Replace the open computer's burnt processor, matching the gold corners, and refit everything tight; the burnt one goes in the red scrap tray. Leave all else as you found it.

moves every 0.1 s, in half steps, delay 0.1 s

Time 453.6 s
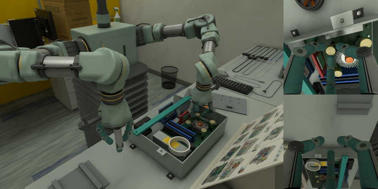C531 R485599350500600500474500596032t500476647i521512647m479512647e414538358 L567627423504599517590503457027t500521647i518490647m481489646e576542478

L498498504493364477500
L500498504493364477500
L500498504493364477500e501508498
L501500503493364477500
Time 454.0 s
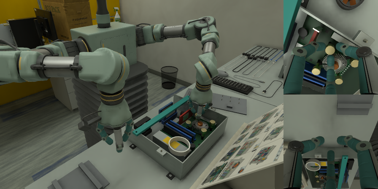C531 R485599350500600500474500596032t500476647i521512647m479512647e414538358 L566627423505599516593490536027t500521647i518490647m481489646e577544479

L498504504493364477500
L499510502492364479500
L499510502495388482500
L501506503496430489500
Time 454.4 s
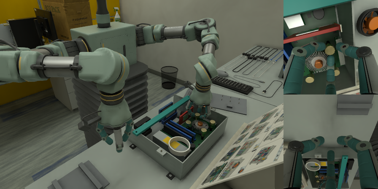C531 R484599350500600500474500596032t500476647i521512647m479512647e414538358 L566629423505599516536483592027t500521647i519489647m481489646e577546479

hold
hold
hold
hold
